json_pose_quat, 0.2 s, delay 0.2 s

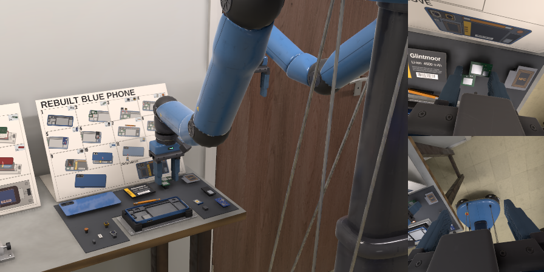R 635 -67 255, 0 0 -100, 0 -100 0, 94. L 572 224 31, 0 0 -100, 17 -99 0, 46. Base. Camera -828 669 764, 86 -35 -37, -36 -93 3
{"right": {"position": [0.635, -0.067, 0.255], "rotation": [0.000, 1.000, 0.000, -0.001], "gripper": 0.094}, "left": {"position": [0.572, 0.224, 0.031], "rotation": [0.000, 0.996, 0.086, 0.000], "gripper": 0.046}, "base": [0.000, 0.000, 0.000]}

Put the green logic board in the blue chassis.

{"right": {"position": [0.634, -0.067, 0.255]}, "left": {"position": [0.523, 0.258, 0.065], "gripper": 0.043}}
